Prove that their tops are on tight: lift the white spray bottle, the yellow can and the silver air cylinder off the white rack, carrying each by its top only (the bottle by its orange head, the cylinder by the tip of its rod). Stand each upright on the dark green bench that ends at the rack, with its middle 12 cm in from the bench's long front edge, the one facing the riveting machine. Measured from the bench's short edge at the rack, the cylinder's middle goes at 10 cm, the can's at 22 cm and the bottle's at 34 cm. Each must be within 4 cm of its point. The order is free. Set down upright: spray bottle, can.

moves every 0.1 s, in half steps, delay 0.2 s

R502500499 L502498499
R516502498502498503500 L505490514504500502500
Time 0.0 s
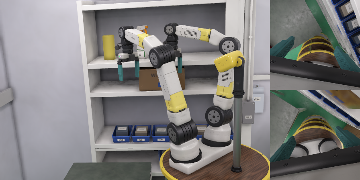C514 R550602716500600500577500564110e625559676 L484602703500600500577500564110e529560632

R537504499506498505500 L508476537509498508500
R560504500512496509500 L514460558514496512500
R574506501514494512500 L516450573518496517500
R581508501515494513500 L517444585522496519500
R588510501515494513500 L521440590523494520500
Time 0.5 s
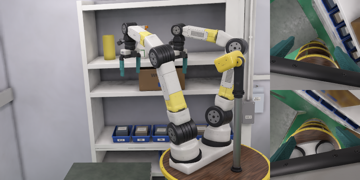C514 R562604716493599507575500566110e637562665 L486594715491599509576500565110e529561636

R589510498515492513500 L525438589524494522500
R584510494514494512500 L528436589527494525500
R572510493510496510500 L531438584528494527500
R558508494509496508500 L532440579528496527500
R538504494506498505500 L535440572528496527500
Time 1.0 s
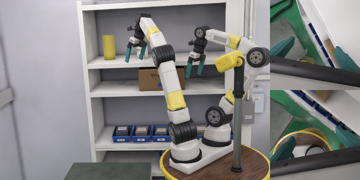C514 R585607716480596520571500571110e658574647 L494577740470590531572500570110e533562647

L540442565528496527500
L540446560528496527500
L538448554526496528500
L539448548526496528500
L540448545526496528500
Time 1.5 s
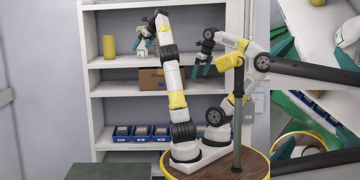C514 R589608716478595522570500571110e662577643 L505560760445566551568500573110e541562651

L537450542526496528500
L535450539527496529500
L533450533526496531500
L533452530525496529500
L529454528523496527500
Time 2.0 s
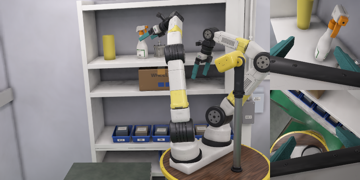C514 R589607716478595522570500571110e662577643 L515548771430538560565500576110e548562653

L527456525523496527500
L525460519521496524500
R502500496 L521468514516498521500
L510478507511498514500
hold
